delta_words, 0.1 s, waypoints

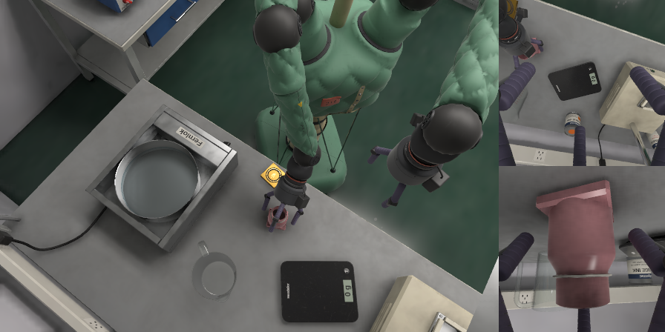R 86 1051 223, -32 72 -62, 93 35 -7, 102. L 308 713 241, 0 100 0, 98 0 18, 102. Camera 1902, 1 93 36, 100 -1 0

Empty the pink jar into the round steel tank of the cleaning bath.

R left 2 down 2 near 4 L near 1 tipaway 0
